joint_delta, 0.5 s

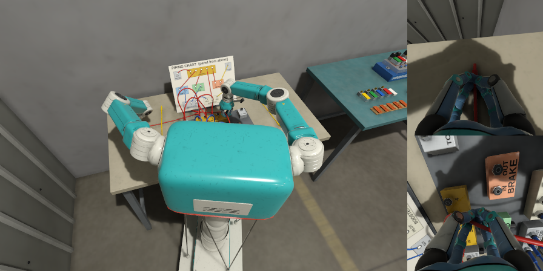R joints 85 12 -90 51 96 -72 -93, 528 -19 91, 0 0 -100, -85 53 0, 0, tips 0 -4 123, 6 0 124, 0 5 123, -6 0 123. L joints 68 56 -113 69 70 -75 -80, 430 585 16, -18 68 -71, 56 67 49, 1, tips 0 2 120, 6 0 122, 0 -12 120, -12 0 120. Torso joints 551. Base. Camera -406 43 1075, 61 4 -79, 8 -100 1

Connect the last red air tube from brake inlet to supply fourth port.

R524615495602521493627500t500529476i460500459m500462462r538500462 L497498500495501504498499t500478481i465500465m500531474r531500473 T502 B500500500
